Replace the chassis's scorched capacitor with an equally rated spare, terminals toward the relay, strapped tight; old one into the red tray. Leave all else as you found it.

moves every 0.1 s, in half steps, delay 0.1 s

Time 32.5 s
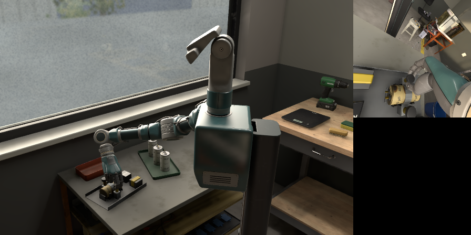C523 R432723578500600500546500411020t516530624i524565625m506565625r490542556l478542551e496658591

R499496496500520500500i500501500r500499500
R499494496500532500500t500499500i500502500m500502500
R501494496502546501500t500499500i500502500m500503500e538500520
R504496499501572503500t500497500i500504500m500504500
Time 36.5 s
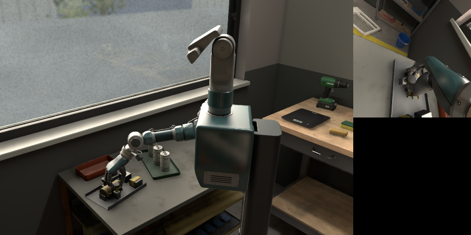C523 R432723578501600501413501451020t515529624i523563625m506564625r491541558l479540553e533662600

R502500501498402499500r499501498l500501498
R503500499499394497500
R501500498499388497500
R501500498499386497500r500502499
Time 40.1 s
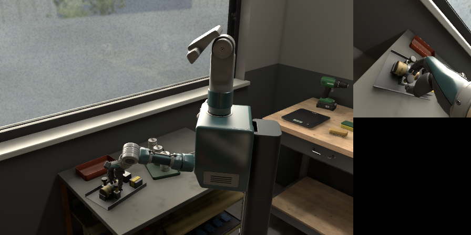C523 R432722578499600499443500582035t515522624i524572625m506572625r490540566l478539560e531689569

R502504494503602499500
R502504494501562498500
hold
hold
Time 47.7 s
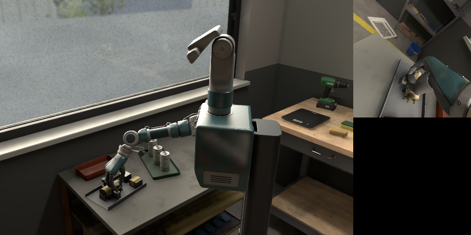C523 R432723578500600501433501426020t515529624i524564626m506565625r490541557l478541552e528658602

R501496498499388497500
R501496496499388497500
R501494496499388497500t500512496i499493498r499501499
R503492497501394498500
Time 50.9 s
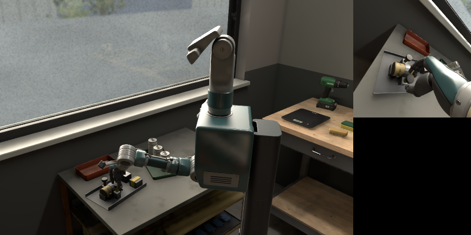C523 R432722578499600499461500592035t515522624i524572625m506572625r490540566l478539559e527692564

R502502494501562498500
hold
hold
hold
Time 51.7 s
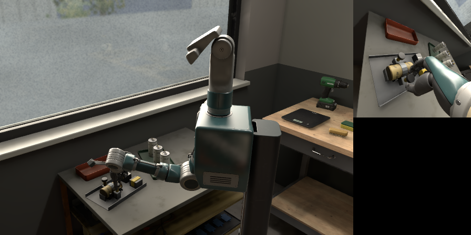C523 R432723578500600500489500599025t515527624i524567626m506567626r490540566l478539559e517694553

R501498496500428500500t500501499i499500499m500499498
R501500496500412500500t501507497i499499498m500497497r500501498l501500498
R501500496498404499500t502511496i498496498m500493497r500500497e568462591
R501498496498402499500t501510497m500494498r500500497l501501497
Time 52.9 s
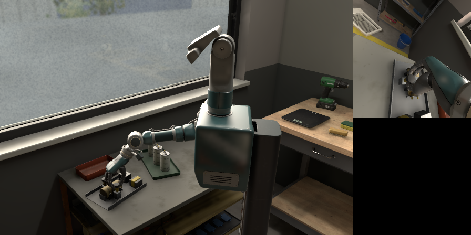C523 R433722578501600501414501448020t515529624i524565625m506564625r490541558l479540553e534663600

R501494496497434501500
R501496496497470501500r500501499l500501499
hold
hold
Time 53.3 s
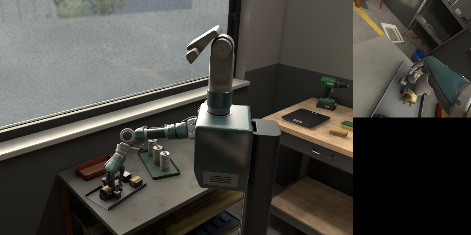C523 R432722578500600500440500420020t515529624i524564625m506565625r490542557l478541551e526662600

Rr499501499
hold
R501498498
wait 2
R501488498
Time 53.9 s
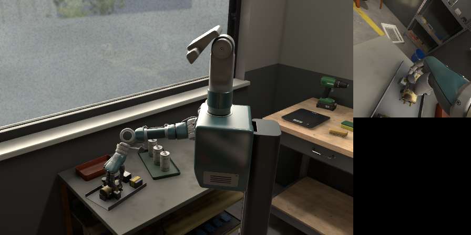C523 R432722578500600500440500420020t515529624i524564625m506565625r490543556l478542551e525662599

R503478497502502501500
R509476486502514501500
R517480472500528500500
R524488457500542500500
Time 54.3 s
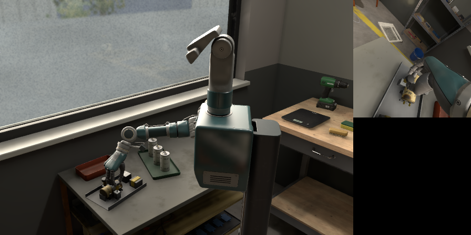C523 R433718576500600500434500425020t515529624i523564625m506565625r490543556l478542551e527660601

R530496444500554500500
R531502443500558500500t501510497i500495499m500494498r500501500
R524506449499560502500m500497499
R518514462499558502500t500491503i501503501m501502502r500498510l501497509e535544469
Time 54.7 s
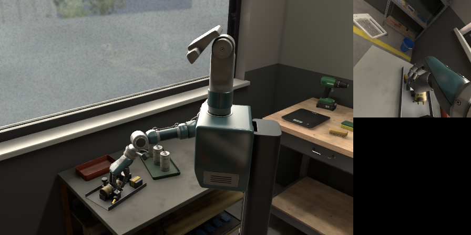C523 R440717566500600500410500456001t516542621i523558624m506557623r490543556l478542551e537659602

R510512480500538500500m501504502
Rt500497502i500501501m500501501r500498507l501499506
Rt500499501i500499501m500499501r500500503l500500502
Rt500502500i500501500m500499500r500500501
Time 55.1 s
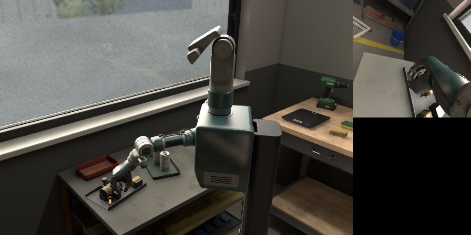C523 R441719563500600500403500477010t516535623i523560625m506559624r490540565l479539559e542665598

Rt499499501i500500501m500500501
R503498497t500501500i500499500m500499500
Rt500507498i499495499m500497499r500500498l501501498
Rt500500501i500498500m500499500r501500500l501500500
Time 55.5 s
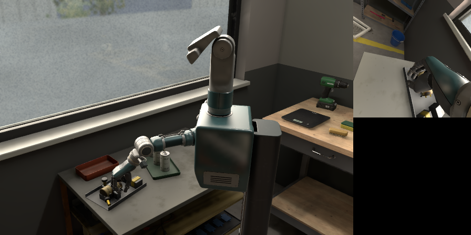C523 R441719563500600500403500477008t515535624i523559626m506558625r490540566l478539560e542665598

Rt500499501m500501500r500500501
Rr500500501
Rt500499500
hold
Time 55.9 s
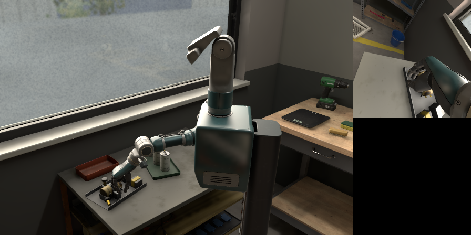C523 R441719563500600500403500477007t515536625i523558626m506558625r490540566l479539560e542665598

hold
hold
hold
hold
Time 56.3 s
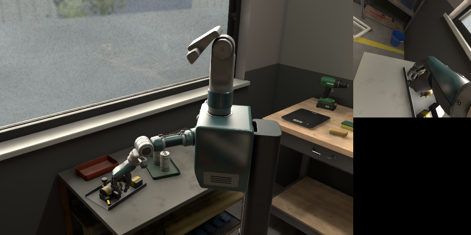C523 R441719563500600500403500477008t515536624i523558626m506558625r490540566l479539560e542665598

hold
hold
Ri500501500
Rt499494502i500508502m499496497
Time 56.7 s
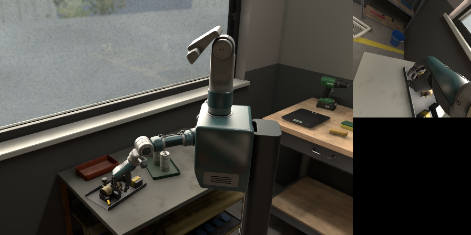C523 R441719563500600500403500477008t515536624i523558626m506558625r490540566l479539560e542665598

Rt499479503i499524503m499486484
Rt500467502i495535501m499483465
Rt501464498i493535497m499491459
Rt501472496i494522496m501499473
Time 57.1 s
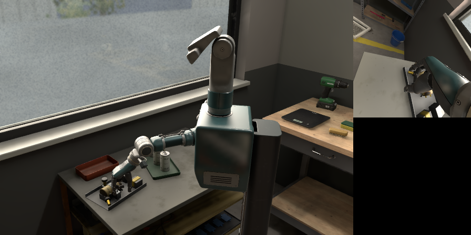C523 R441719563500600500403500477039t514510627i521588629m504542598r490540566l479539560e542665598

Rt501483496i497512496m501502488
Rt500492498i498506498m501501493
hold
hold
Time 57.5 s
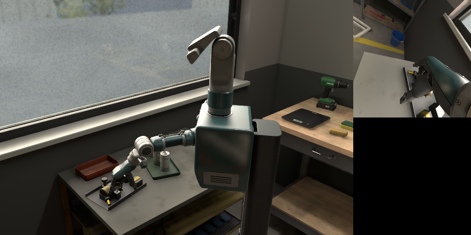C523 R441719563500600500403500477070t515488623i516603625m506544576r490540566l479539560e542665598

hold
R490502499504498501500t500509501i499495501
R477506499508496502500t500515502i500489502
R462510501510492503500t500515501i500489501
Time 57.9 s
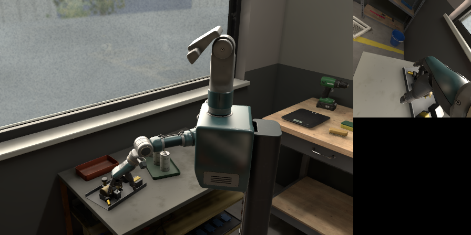C523 R440720563500600502403500476065t515493624i515602625m506544574r490540566l479539560e541666597

R453512502513488504500t500512500i500488500
R449514503515488505500t500511500i500489500
R453516504515488507500t500512500i500488500
R466524502517486507500t500513500i500488500
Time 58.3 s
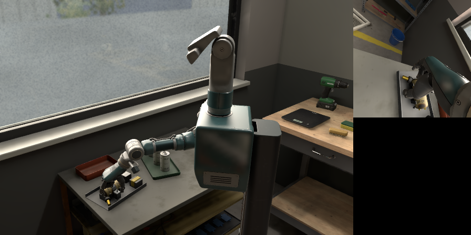C523 R429723564496599511405500468041t515509625i515586625m506544574r490540566l479539560e532670594

R479532500517486507500t500510500i500488500
R490530497513490504500t500509500i500488500
R499522497510494503500t500499500i500498500
R503510497506496502500t500505499i500493499m500500499r500500499l500500499
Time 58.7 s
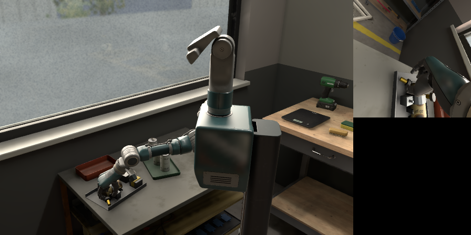C523 R424729564491597521408500460021t515522625i515572626m506544574r490540566l479539560e528672591

Rt500502500i500497500m499500500r500499500l500501500
R501500498t500503499m499500500r500499500
Rt501508499i501492499m500500498r500500498l500500498
R501500498t500501500i500499500m500500501r500501500l500499500
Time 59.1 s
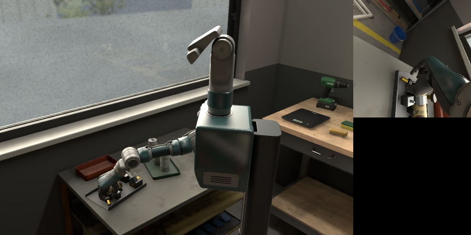C523 R424730565490597522409501459017t515524624i516569625m506543574r490540566l479540560e528673591

R500506500t500505499i500494498m501500500r500501499l500500499
R499516504t499497501i499504501m500500502r500500501l500500501
R499524504r500500501
R499526504i499504501
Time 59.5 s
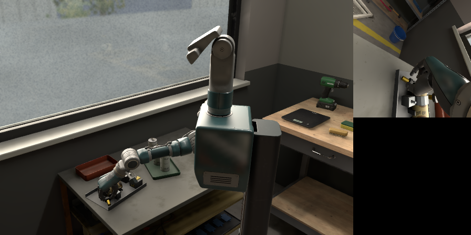C523 R424733565490597522409500459013t515527624i515566625m506543574r490540565l478539559e528673591

R500522500t500499500
R503518499
R503510499
hold
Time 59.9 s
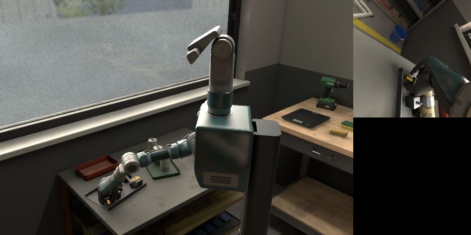C523 R424737566490597522409500459016t515525624i515568625m506543575r490540566l478539559e528675589

hold
Rt500505500i500495500
hold
Rt500505500i501494500
Rt500504500i501493500
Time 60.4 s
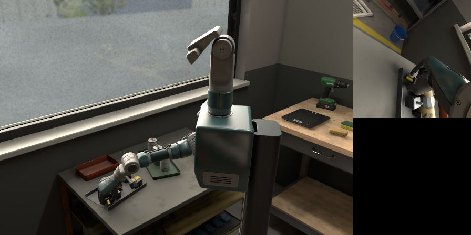C523 R424737566490597522409500459011t515529624i515566626m506543575r490540566l478539559e528675589

Rt500504500i501493500
Rt500504500i501493499
Rt500504500i501494499
Rt500501500i500496499
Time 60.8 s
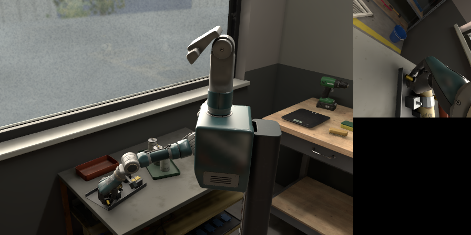C523 R423737566490597522409500459004t515533624i516560626m506543575r490540566l478539559e528675589

Rt500505498i501492498m500500499r500500499
Rt501510497i502488496m500500497r500500497l501500497
Rt501513496i502486495
Rm500500497r500500497
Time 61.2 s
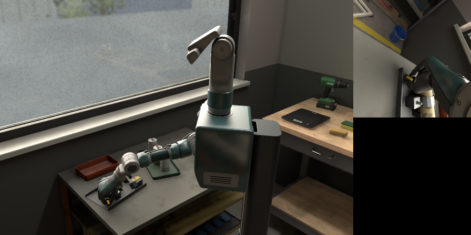C523 R424737566490597522409500459002t515534624i516559626m506544573r490540565l479539559e528675589

Rt501513496i502486495m500500497r500500497l501501497
Rm500500497
Rm500500497r500500497
Rm500500497r500500497l500500498
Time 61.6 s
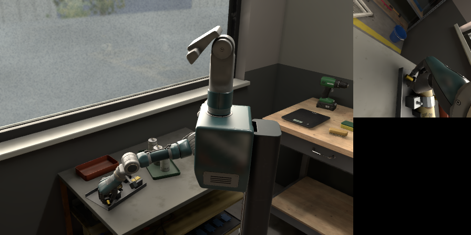C523 R424737566490597522409500459001t515534624i516558626m506544569r490540561l479540555e528675589

hold
Rm500500497r500501497l500500498
R503498497
R504490493m500500497l500501499
R505478491t501511496i502488496m500500497r499501499l500501499
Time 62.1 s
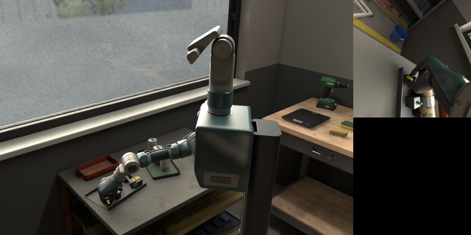C523 R424737566490597522409500459002t515534624i516558626m506544566r490541557l479540552e528675589

R503462490t501507498i501492498m500501498
R508454488499506502500t501505498i501494498m500501500r499501500l500501500
R518456483499516502500m500500502r500501501l500500501
R531468476500526500500i501493498r500500502
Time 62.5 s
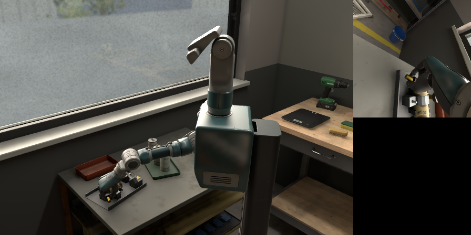C523 R425731564490597522408500460003t515534624i516558626m506545563r490542556l478541551e529674590

R543484471500536500500t500507498
R549496471500544500500l501500501
R553500471502548501500t500508498i501491497
R551500470502550501500t501509498i502490497m500500499r500501499l500500499
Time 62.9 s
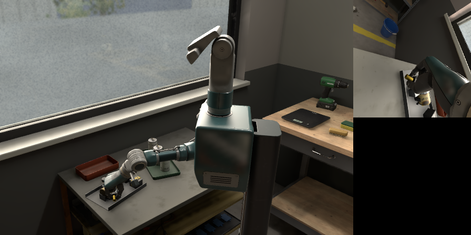C523 R434727560496597523401500485003t515534624i516558626m506544565r490542558l478541553e536679585

R551500472502550501500t501511497i502489496r500501498
R543506476500548500500t502512497i502488496m500501498
R531516480500548500500t502513496i502487495l500501499
R519524487503548499500
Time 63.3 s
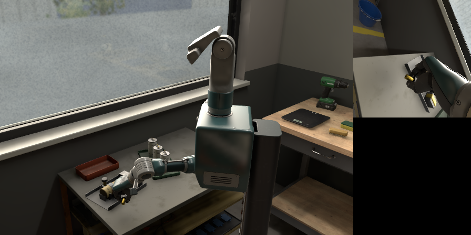C523 R445727554505597523402500522002t515534624i516558626m506545564r490543557l478541552e542688571

R511530493503548499500
R503530497500542500500r500501499
R501526498500534500500t501509497i501491497
R500520500502526501500t501506499i501495499
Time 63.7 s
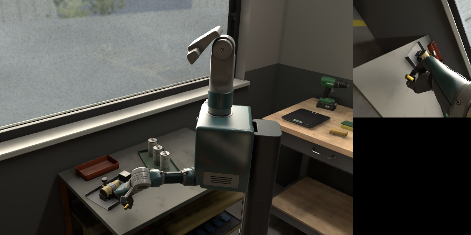C523 R447733553513597520416500554002t515534624i516557625m506545563r490543556l478542551e541694557

R501512498502516501500m500499501r500499501l501499501e489504488
R501506498500508500500m500499502r500499502l501499502
hold
hold
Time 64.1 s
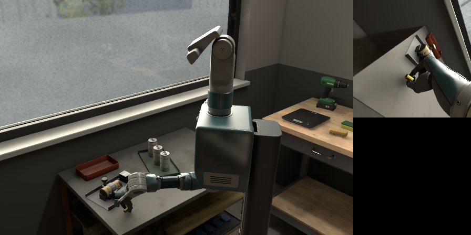C523 R447737553516597518424500565002t516534625i516558626m506545564r490543557l478541552e538696553

hold
hold
R501502498
R503506499
R503508499
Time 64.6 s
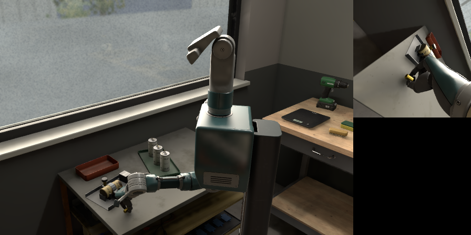C523 R447737553516597518424500565002t516534625i516558626m506544565r490542558l478541553e538696553

R503506499
R501506498
R501506496
R503498497t501508498i500493498m500500501
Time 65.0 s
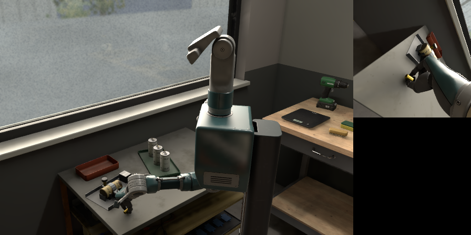C523 R447738553515597518424500565002t516534625i516558626m506544565r490542558l478541553e539696553

hold
Rm500500499
Rm500500499
hold
hold
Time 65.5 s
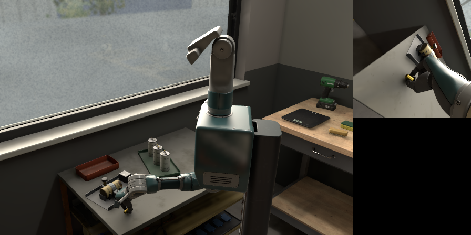C523 R447738553516597518424500565002t516534625i516558626m506544565r490542558l478541553e539696553

Rt501505498i501495498
Rt500501500i500499500
Rt500499500i500501500
Rt500499500i500502500
Rt500498500i500502500
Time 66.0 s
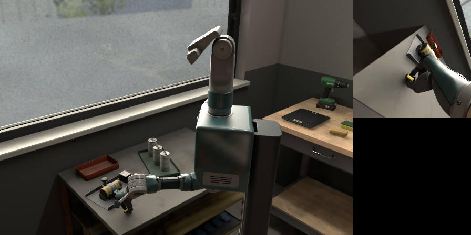C523 R447738553516597518424500565004t516533625i516559626m506544565r490542558l478541553e539696553

Rt500498500i499503500
Rt500494500i499507500m500500502r500500502l500500502
Rt500489499i500511499m500501504
Rt500488499i500512499m500500504r500497504l501497503
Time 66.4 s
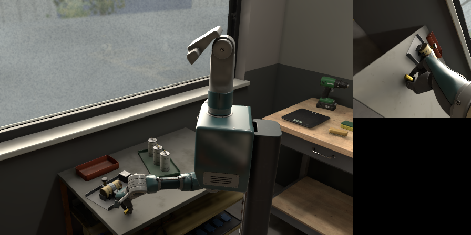C523 R447738553516597518424500565008t515530625i515563626m507544565r490542558l478541553e539696553

Rt500493500m500501504r500498504l501498503
Rm500499505r500499504l500499504
Rr500501503
Rm500499503r500500502l500500502
